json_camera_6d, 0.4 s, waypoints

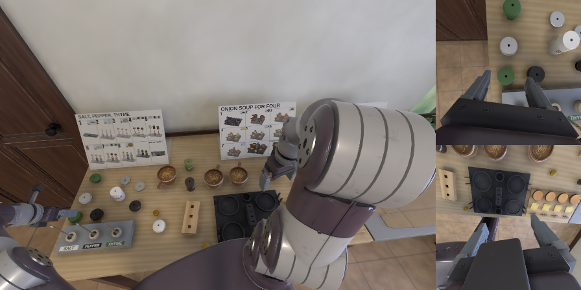R 193 117 612, 1 67 74, 92 -29 25, 94. L -633 277 769, 5 29 95, 99 8 -8, 73. Base. Head -22 48. Camera 1705, 0 -67 -74
{"right": {"position": [0.193, 0.117, 0.612], "rotation": [-0.383, -0.686, 0.618, 0.924, -0.290, 0.250], "gripper": 0.094}, "left": {"position": [-0.633, 0.277, 0.769], "rotation": [0.100, -0.952, 0.289, 0.994, 0.081, -0.078], "gripper": 0.073}, "base": [0.000, 0.000, 0.000], "head": [-0.392, 0.835]}

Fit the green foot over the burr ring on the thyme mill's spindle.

{"right": {"position": [0.194, 0.117, 0.612], "rotation": [-0.383, -0.686, 0.619, 0.924, -0.290, 0.250], "gripper": 0.094}, "left": {"position": [-0.634, 0.320, 0.822], "rotation": [0.073, -0.954, 0.289, 0.997, 0.062, -0.046], "gripper": 0.073}, "base": [0.000, 0.000, -0.001], "head": [-0.392, 0.835]}
